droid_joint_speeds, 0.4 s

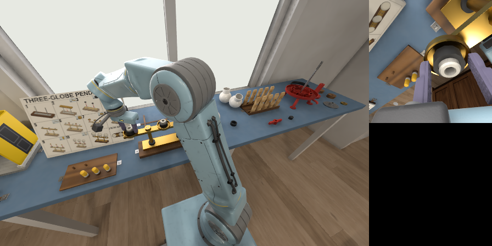R joints -28 22 9 91 -27 80 47, 467 287 1033, 0 0 -100, -53 -85 0, 48. Torso joints 437. Base. Camera 18 158 1429, 69 -23 -69, -32 -95 0

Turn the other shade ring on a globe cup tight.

[0.24, -0.06, 0.39, 0.13, -0.11, -0.05, -1.83, 0.34, 0.000, 0.000, 0.000, 0.000]
